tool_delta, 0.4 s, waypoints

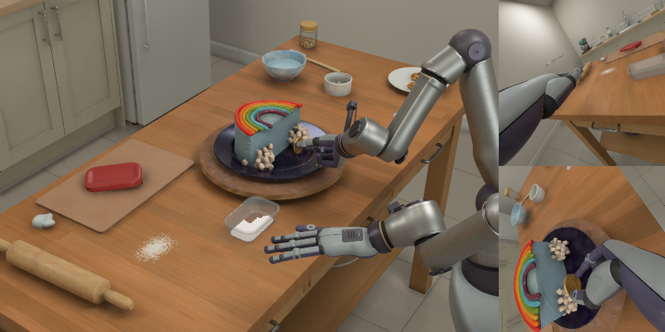R 145 974 1580, -85 28 44, 49 72 49, 7, tips 16 25 137, 24 64 138, 5 33 88, -11 28 78. L 142 986 1127, -35 93 13, 93 36 -1, 34, tips 61 -114 82, 33 -159 106, 5 -171 110, -22 -160 106. Camera 1985, 0 55 84, 100 0 0

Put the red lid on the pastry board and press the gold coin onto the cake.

R527535534501502486497t500501500i500498499m500500500r500500500 L500500500500500500501t499500500i500500500m500500500r500500500
